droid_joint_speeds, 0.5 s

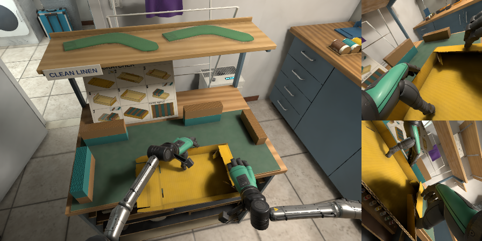R joints 71 45 -94 123 -1 -86 72, 504 -124 921, 45 -33 -83, 90 18 41, 65, tips 17 6 125, 19 89 125, 4 84 126, -12 84 121, -28 86 110. L joints 69 26 -69 65 86 -42 -13, 636 24 898, 1 -27 -96, -73 65 -19, 96, tips 17 10 123, 21 -103 125, 4 -106 125, -12 -107 121, -28 -104 103. Torso joints 279. Base. Camera 183 163 1643, 66 -14 -74, -20 -98 1

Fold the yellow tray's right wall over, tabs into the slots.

[0.26, 0.25, 0.32, -0.44, 1.91, 0.82, -1.43, 0.69, 0.005, 0.037, -0.006, -0.003, -0.023, -0.002, 0.000, -0.012, -0.002, 0.000, -0.006, 0.000, 0.000, -0.006, 0.000, 0.07, 0.12, -0.09, 0.22, -0.41, 0.08, 0.77, 0.03, -0.003, 0.000, 0.000, 0.000, 0.000, 0.000, 0.000, 0.000, 0.000, 0.000, 0.000, 0.000, 0.000, 0.000, 0.000, 0.000, 0.000, 0.000, 0.000]
